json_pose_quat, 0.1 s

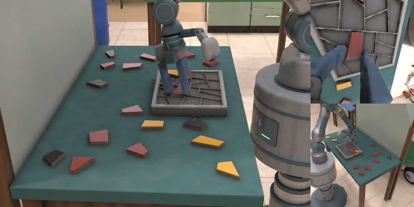R 401 -86 54, -16 17 -97, -66 72 24, 43. Base. Camera 870 1006 604, -29 -85 -45, -94 33 -2
{"arm": {"position": [0.401, -0.086, 0.054], "rotation": [0.046, 0.360, -0.925, -0.112], "gripper": 0.043}, "base": [0.000, 0.000, 0.000]}

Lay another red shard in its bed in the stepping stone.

{"arm": {"position": [0.402, -0.087, 0.052], "rotation": [0.045, 0.361, -0.925, -0.111], "gripper": 0.052}}
